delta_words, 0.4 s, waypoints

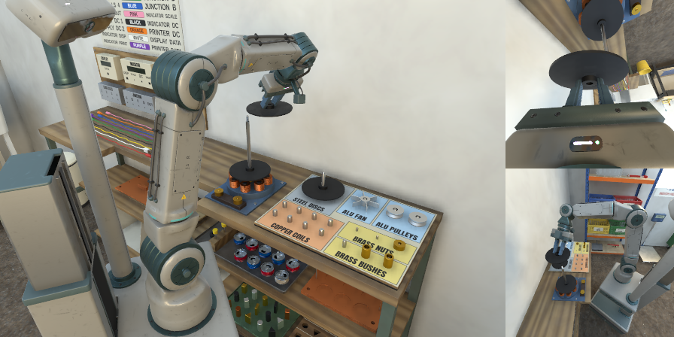R 37 358 1031, -32 77 55, -87 -1 -50, 28. Base. Camera 668, -2 49 87, 100 4 0

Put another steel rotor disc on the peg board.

R right 118 down 86 near 26 tipaway 0 close 12
